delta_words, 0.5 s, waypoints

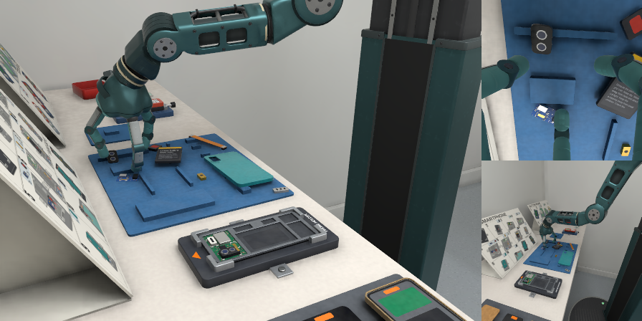R -219 336 809, -8 99 15, 100 8 1, 74, tips 0 -45 152, 39 23 152, -39 23 152. Base. Camera 369, 0 40 92, 100 0 0

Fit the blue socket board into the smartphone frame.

R left 4 down 6 near 5 tipaway 0 close 1t500500500i500500500m500499500 B500500500
